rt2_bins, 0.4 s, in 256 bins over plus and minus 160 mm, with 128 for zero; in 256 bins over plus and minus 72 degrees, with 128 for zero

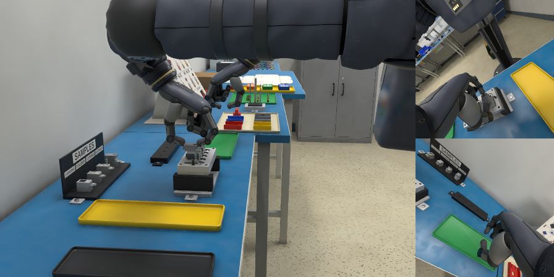R 554 -307 108, 0 0 -100, 94 33 0, 6, tips 17 32 107, 18 62 108, 7 43 74, -10 40 66, -22 39 59. L 478 18 95, 0 3 -100, 93 36 1, 13, tips 17 -27 107, 18 -65 109, 7 -45 63, -10 -43 56, -22 -41 51. Base. Camera 73 739 331, 44 -86 -26, -89 -45 -1

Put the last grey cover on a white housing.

0 128 128 128 128 128 128 240 128 128 128 128 128 128 128 128 128 128 128 128 128 128 128 128 127 122 128 128 124 255 128 128 128 128 128 128 128 128 128 128 128 128 128 128 128 128 128 128
